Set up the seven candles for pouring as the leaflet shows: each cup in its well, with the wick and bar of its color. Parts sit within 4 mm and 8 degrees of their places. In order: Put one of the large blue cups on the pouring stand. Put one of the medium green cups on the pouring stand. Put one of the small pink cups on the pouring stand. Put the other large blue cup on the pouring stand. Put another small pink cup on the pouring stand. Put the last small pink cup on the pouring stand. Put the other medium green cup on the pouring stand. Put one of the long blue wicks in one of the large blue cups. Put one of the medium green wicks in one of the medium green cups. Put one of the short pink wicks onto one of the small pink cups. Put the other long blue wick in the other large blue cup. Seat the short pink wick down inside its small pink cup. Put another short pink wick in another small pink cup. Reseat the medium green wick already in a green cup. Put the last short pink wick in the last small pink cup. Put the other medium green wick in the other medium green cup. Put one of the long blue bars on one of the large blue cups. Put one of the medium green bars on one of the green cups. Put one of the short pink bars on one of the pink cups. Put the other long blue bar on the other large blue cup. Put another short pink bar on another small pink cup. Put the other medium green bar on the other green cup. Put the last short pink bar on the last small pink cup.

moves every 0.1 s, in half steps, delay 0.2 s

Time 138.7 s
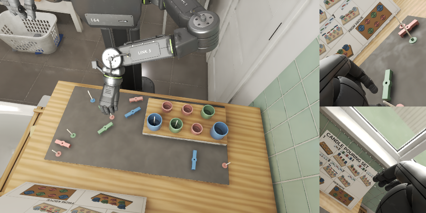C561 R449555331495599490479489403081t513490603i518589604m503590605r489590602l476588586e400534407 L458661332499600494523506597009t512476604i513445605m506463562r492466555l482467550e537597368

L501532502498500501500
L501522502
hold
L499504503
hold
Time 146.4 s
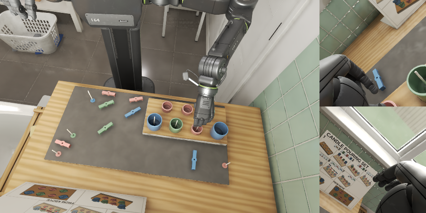C561 R449555331495599490479489403081t513490603i518589604m503590605r489590602l476588586e400534407 L536653319501600491515509598008t512476604i513446605m506463562r492466555l482467550e577601411

L363488545503506501500
L361490545503508501500
L361492545501508502500e457476430
L361492545501508502500
L361492545501508502500
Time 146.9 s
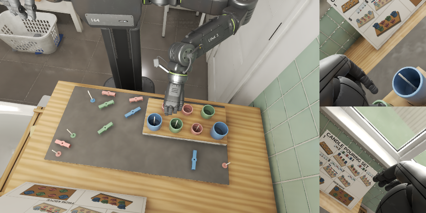C561 R449555331495599490479489403081t513490603i518589604m503590605r489590602l476588586e400534407 L510649328500600492519508598008t512476604i513446605m506463562r492466555l482467550e573597402

L361492545503508501500
L361492545503508501500
L361494545503508501500e408480413
L362492547501508502500e399474418
L362492547501508502500e383452426
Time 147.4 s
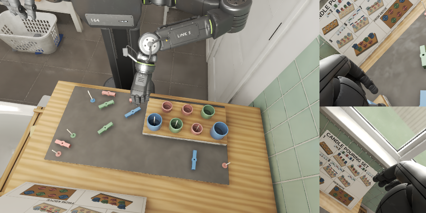C561 R449555331495599490479489403081t513490603i518589604m503590605r489590602l476588586e400534407 L483647336499600493524507597008t512476604i513446605m506463562r492466555l482467550e560593386

L362494547500508500500e369432436
L361496545500508500500e356424448
L363506545e347436458
L367516543500506500500e348452468
L389532539e365470477
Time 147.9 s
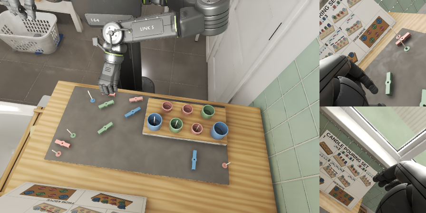C561 R449555331495599490479489403081t513490603i518589604m503590605r489590602l476588586e400534407 L456646345499600493529507596008t512476604i513446605m506463562r492466555l482467550e537583372

L423548528e400496483
L457548517501502502500e441514487
L481534508
L495516504
hold
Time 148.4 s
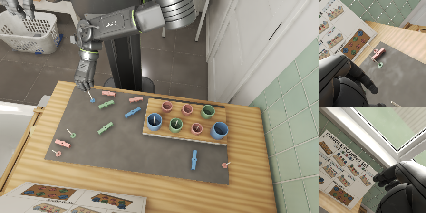C561 R448555331495599490479489403081t513490603i518589604m503590605r489590602l476588586e400534407 L436653351499600494531506595008t512476604i513446605m506463562r492466555l482467550e512578367

hold
hold
hold
hold
L503500501
hold
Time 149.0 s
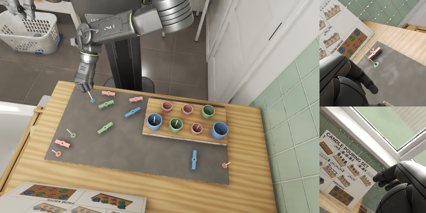C561 R449555331495599490479489403081t513490603i518589604m503590605r489590602l476588586e400534407 L435655351498600494531506595008t512476604i513446605m506463562r492466555l482467550e511579366

L503500501
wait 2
L501512502
L501524502
L501532504
L501532504
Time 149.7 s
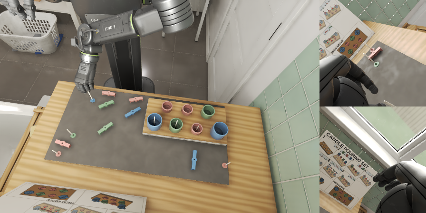C561 R449555331495599490479489403081t513490603i518589604m503590605r489590602l476588586e400534407 L435655351498600494531507595008t512476604i513446605m506463562r492466555l482467550e511579366

hold
L501512502
hold
hold
hold
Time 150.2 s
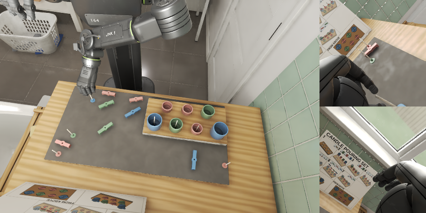C561 R449555331495599490479489403081t513490603i518589604m503590605r489590602l476588586e400534407 L436661351498600494531506595008t512476604i513446605m506463562r492466555l482467550e510583365

L499498503t500497500i500502500
Lt500495500i500504500
hold
L499498503t500496500i500504500
Lt500496500i500504500
Lt500496500i501504500
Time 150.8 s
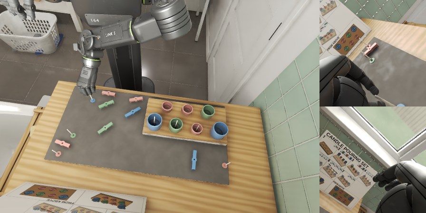C561 R449555331495599490479489403081t513490603i518589604m503590605r489590602l476588586e400534407 L435661351498600494531506595003t513472604i513449605m506463562r492466555l482467550e510583365

Lt500496500i501505500
Lt500496500i501504500
Lt500495500i500504500
Lt500499499i500502499
Li500502499m500500499r500500499l501500499
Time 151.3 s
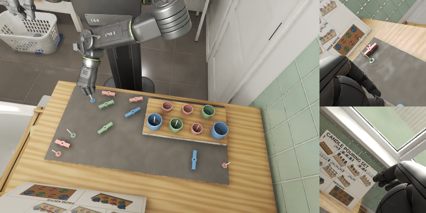C561 R449555331495599490479489403081t513490603i518589604m503590605r489590602l476588586e400534407 L435661351498600494531506595000t513467605i514454606m506463562r492466555l482467550e510583365

hold
Li500499499
Lm500500499r500500499l500500499
hold
L504486501
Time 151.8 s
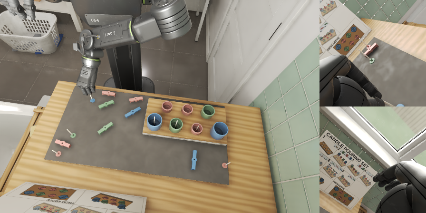C561 R449555331495599490479489403081t513490603i518589604m503590605r489590602l476588586e400534407 L435661351498600494531506595000t512469605i514457605m506463561r492466554l482467549e510583365

L512460498500498500500e518470511
L537438491e546456521
L572428482500498500500e586448534
L605434474500498500500e621458544
L628446468500496500500e638470553
L640458465e641484563
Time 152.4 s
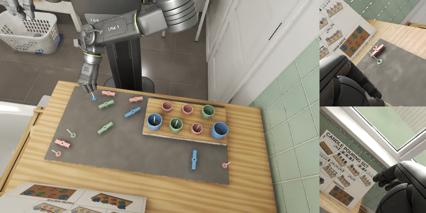C561 R449555331495599490479489403081t513490603i518589604m503590605r489590602l476588586e400534407 L440653350498600494530507595000t512469605i514457605m506463561r492466554l482467549e516578367

L646468463500494500500e640496572
L645472461500494500500e634506580
L646476463500494500500e628514588
L645476461499494498500
L646476463499494498500
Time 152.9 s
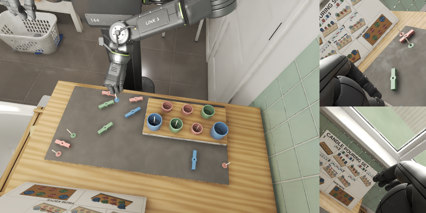C561 R449555331495599490479489403081t513490603i518589604m503590605r489590602l476588586e400534407 L467645343498600493528507596000t512469605i514457605m506463561r492466554l482467549e544574380

L643476462499492498500e597546589
L643476462500492500500
L643478462501492497500
L645478461499492498500e559556576
L645478461499492498500e549554569
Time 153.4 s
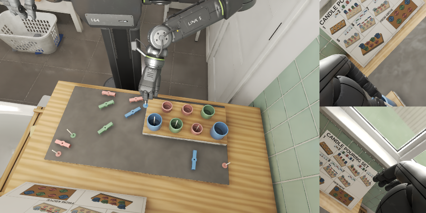C561 R449555331495599490479489403081t513490603i518589604m503590605r489590602l476588586e400534407 L495640335498600493524507597000t512469605i514457605m506463561r492466554l482467549e566581398

L645478461e537546560
L645476461499494498500
L645476461499494498500
L646476463499492498500
L646480463
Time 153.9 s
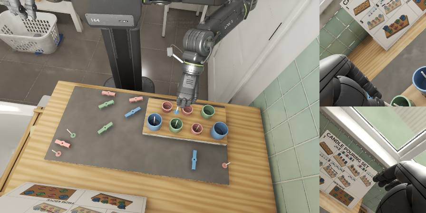C561 R449555331495599490479489403081t513490603i518589604m503590605r489590602l476588586e400534407 L525636326498600494519507598000t512469605i514457605m506463561r492466554l482467549e576591412

L643490462499494498500
L641506462
L620528469499496498500e498506488
L585550478
L547552490
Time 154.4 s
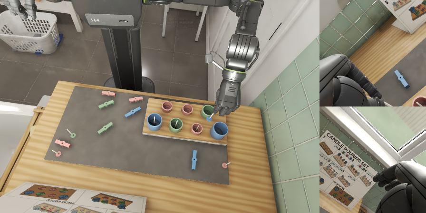C561 R449555331495599490479489403081t513490603i518589604m503590605r489590602l476588586e400534407 L553633318498600494516506599000t512469605i514457605m506463561r492466554l482467549e578594416

L520538496
hold
hold
hold
hold
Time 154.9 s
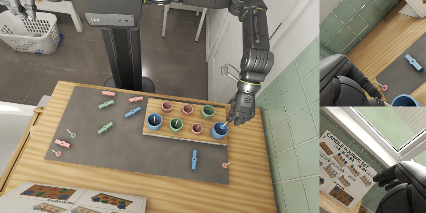C561 R449555331495599490479489403081t513490603i518589604m503590605r489590602l476588586e400534407 L565641315499600494514506599000t512469605i514457605m506463561r492466554l482467549e578596415

hold
hold
L494496502
L492496502
hold
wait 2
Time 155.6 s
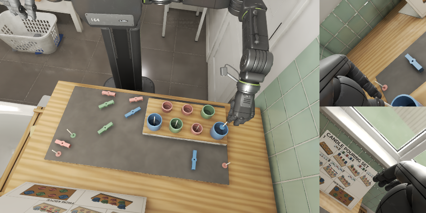C561 R449555331495599490479489403081t513490603i518589604m503590605r489590602l476588586e400534407 L565642315499600494514506599000t512469605i514457605m506463561r492466554l482467549e578596415

hold
L498516501498500501500
L498534501
L496552501496500501500
L496556501
L496554501
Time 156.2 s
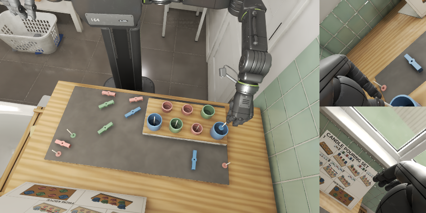C561 R449555331495599490479489403081t513490603i518589604m503590605r489590602l476588586e400534407 L564644315499600493514507599000t512469605i514457605m506463561r492466554l482467549e578597415

L499546503
L499536503
L499524503
hold
hold
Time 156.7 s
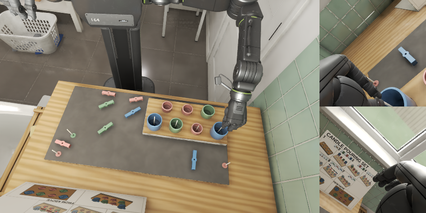C561 R449555331495599490479489403081t513490603i518589604m503590605r489590602l476588586e400534407 L564654315498600492514508599000t512469605i514457605m506463561r492466554l482467549e578599414

L496500501
hold
hold
hold
L499500503t501498500i500499500
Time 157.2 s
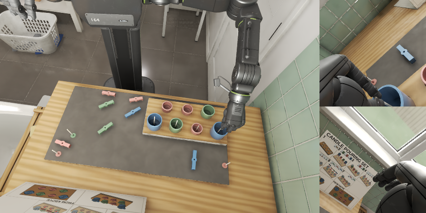C561 R449555331495599490479489403081t513490603i518589604m503590605r489590602l476588586e400534407 L564656315498600492514508599000t512469604i514457605m506463561r492466554l482467549e578600414

Lt500501500i500499500
hold
L499498503t500502500i500497501
L497496503t500502500i499496501
Lt500502500i499495501
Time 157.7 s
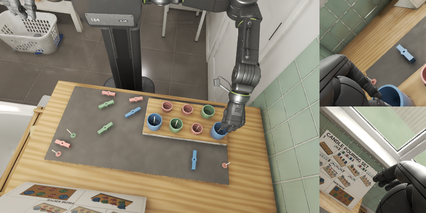C561 R449555331495599490479489403081t513490603i518589604m503590605r489590602l476588586e400534407 L564656315498600492514508599000t512471605i514458605m506463561r492466554l482467549e578600414

L497494503t500507500i498489500m500500501r500500501l500500501
L497490503t501505500i499488500
L494476502t500502500i499492499
L486460502499498498500m500500501r500500501
L455456504500494500500t500499500
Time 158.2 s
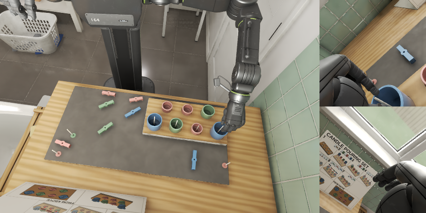C561 R449555331495599490479489403081t513490603i518589604m503590605r489590602l476588586e400534407 L564655315498600492514508599009t512477605i513447606m506463561r492466555l482467549e578600414

L421464508502490499500
L394484510502488499500
L388506510504486499500
L413530508
L444544507
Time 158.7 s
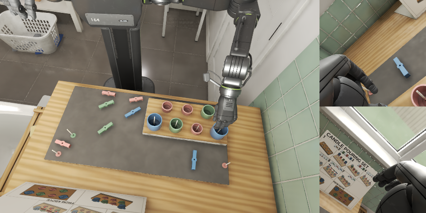C561 R449555331495599490479489403081t513490603i518589604m503590605r489590602l476588586e400534407 L553649316499600493509507599009t512476605i513445605m506463562r492466555l482467550e577598413

L472538504
hold
hold
hold
hold
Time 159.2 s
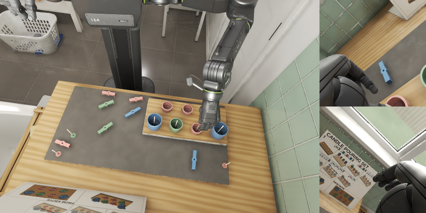C561 R449555331495599490479489403081t513490603i518589604m503590605r489590602l476588586e400534407 L544656316500600494506506600009t512476605i513445605m506463562r492466555l482467550e576598409

hold
L497486509
L497480518
L497488518
L496504514
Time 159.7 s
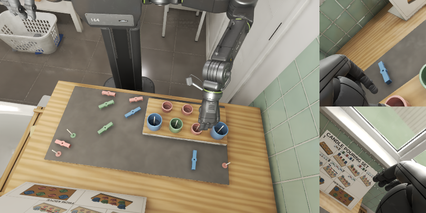C561 R449555331495599490479489403081t513490603i518589604m503590605r489590602l476588586e400534407 L543655317500600494506506600009t512476605i513445605m506463562r492466555l482467550e576598409

L496512508
hold
hold
hold
hold
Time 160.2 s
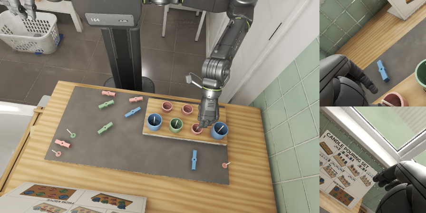C561 R449555331495599490479489403081t513490603i518589604m503590605r489590602l476588586e400534407 L543656318500600494506506600009t512476605i513445605m506463562r492466555l482467550e577599411

L501486497
L503478495
L502488493
L501504497
L500512500
L499510503
